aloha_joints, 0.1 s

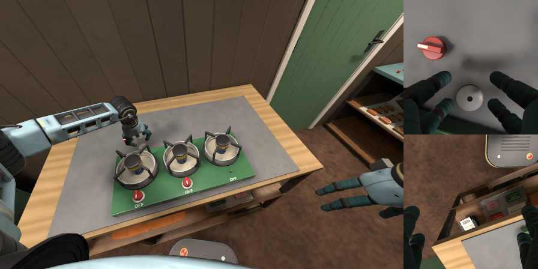R joints 94 107 -84 144 -83 97 127, 274 -348 220, -1 0 -100, 0 100 0, 112, tips 19 -66 131, 19 66 131, -19 66 131, -19 -66 131. L joints 73 59 -91 91 -111 71 -13, 524 351 54, 16 13 -98, 65 -76 0, 42, tips 19 29 131, 19 -29 131, -19 -29 131, -19 29 131. Torso joints 735. Base. Camera 128 9 610, 63 7 -77, 11 -99 0
[1.276, 1.033, -1.586, 1.580, -1.934, 1.248, -0.229, 0.38, 0.019, 0.029, 0.131, 0.019, -0.029, 0.131, -0.019, -0.029, 0.131, -0.019, 0.029, 0.131, 1.638, 1.876, -1.467, 2.512, -1.444, 1.689, 2.213, 1.00, 0.019, -0.066, 0.131, 0.019, 0.066, 0.131, -0.019, 0.066, 0.131, -0.019, -0.066, 0.131, 0.735, 0.000, 0.000, 0.000]

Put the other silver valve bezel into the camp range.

[1.271, 1.038, -1.597, 1.588, -1.941, 1.220, -0.284, 0.38, 0.019, 0.029, 0.131, 0.019, -0.029, 0.131, -0.019, -0.029, 0.131, -0.019, 0.029, 0.131, 1.638, 1.876, -1.467, 2.512, -1.443, 1.689, 2.213, 1.00, 0.019, -0.066, 0.131, 0.019, 0.066, 0.131, -0.019, 0.066, 0.131, -0.019, -0.066, 0.131, 0.735, 0.000, 0.000, 0.000]
